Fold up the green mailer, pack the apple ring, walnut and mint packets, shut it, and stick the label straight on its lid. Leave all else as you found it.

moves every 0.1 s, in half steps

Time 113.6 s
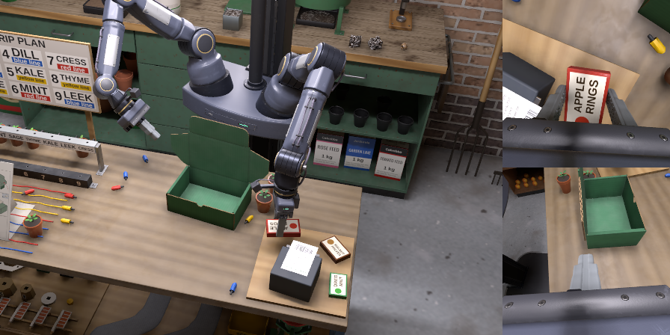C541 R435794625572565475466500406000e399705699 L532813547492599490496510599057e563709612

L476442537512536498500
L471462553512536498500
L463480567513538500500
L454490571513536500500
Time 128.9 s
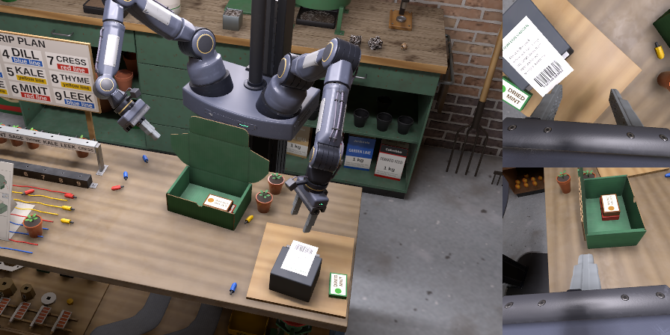C541 R435794625572565475466500406000e399705699 L549804542479597489457501590068e573708616

L545498465496460509500
L545500465496460509500
L542500464495462507500
L545500465495462507500
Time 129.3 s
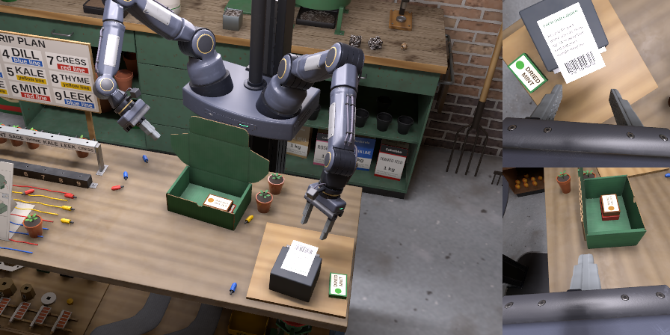C541 R435794625572565475466500406000e399705699 L558804534477595481433499575068e576710615

L545498465496460509500
L543498466496460509500
L544498463497460508500
L542498464497462506500
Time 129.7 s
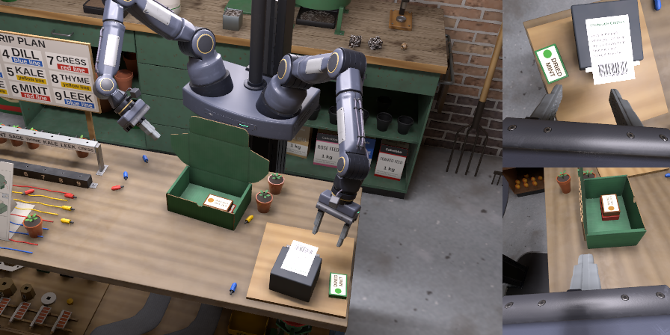C541 R435794625572565475466500406000e399705699 L567804527478594472415496553068e578713613

L542498464495462507500
L543500466496460509500
L544502468496462509500
L537518472497466506500
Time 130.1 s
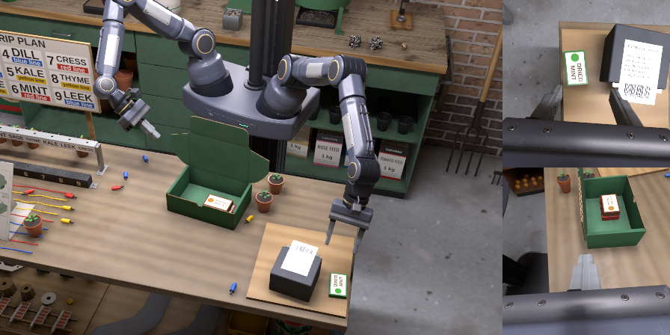C541 R435794625572565475466500406000e399705699 L576805519482592464404492527068e578717611

L529532478497474504500
L516526487497486504500
L507510496498494501500
hold
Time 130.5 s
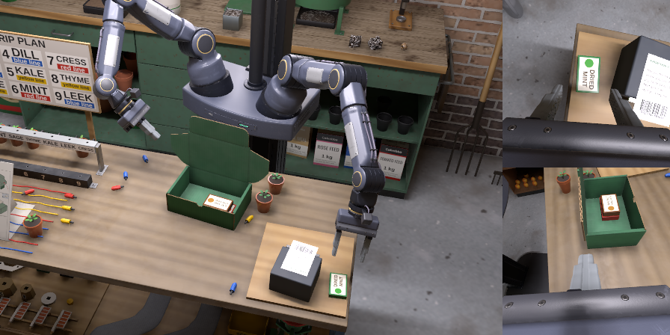C541 R435794625572565475466500406000e399705699 L580810516484591461402490515068e579722609

hold
hold
hold
L497496504
hold
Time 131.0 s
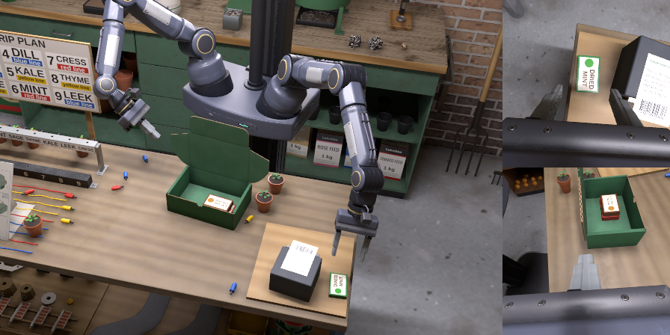C541 R435794625572565475466500406000e399705699 L580810516485591461402490515068e579721609

hold
hold
L490538485502502499500
L480576470506502499500
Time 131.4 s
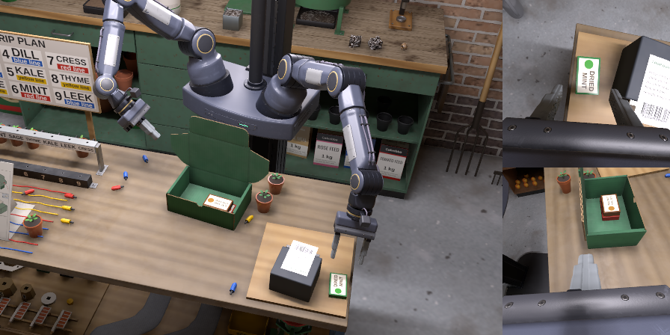C541 R435794625572565475466500406000e399705699 L579814514485591462402490516068e578723607

L476588467506502499500
L484564474
L491548482
L494538488500500500500
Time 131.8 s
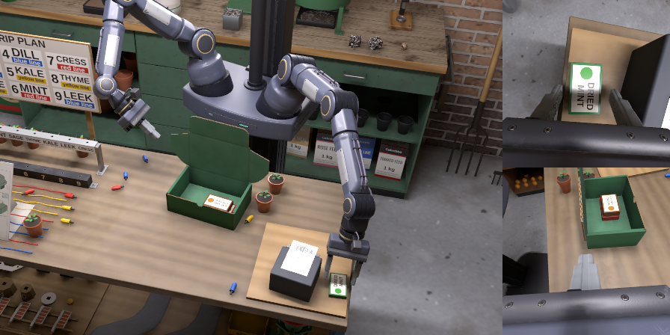C541 R435794625572565475466500406000e399705699 L576828508485592464402490516068e574739600

L496524493
hold
hold
L499496503500500500460
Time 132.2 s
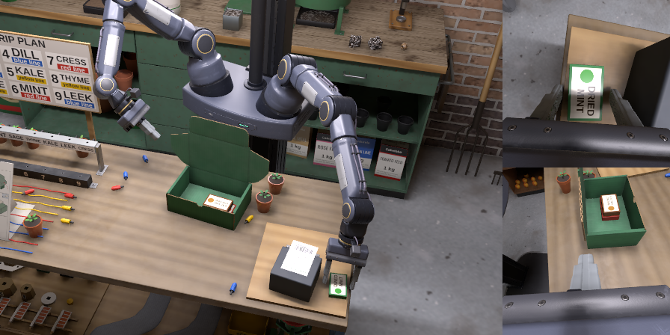C541 R435794625572565475466500406000e399705699 L575830508485592464402490516068e574743599

L499498503500500500460
L501500502500500500460
hold
L499498503500500500460
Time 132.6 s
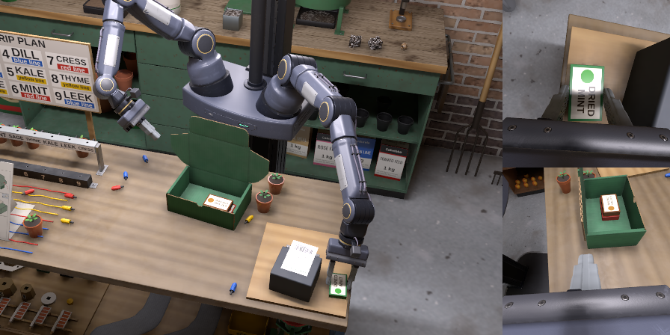C541 R435794625572565475466500406000e399705699 L575830507485592465402490516048e574744599

L499498503500500500490
L499498503499500498490
L499498503497500499490
hold
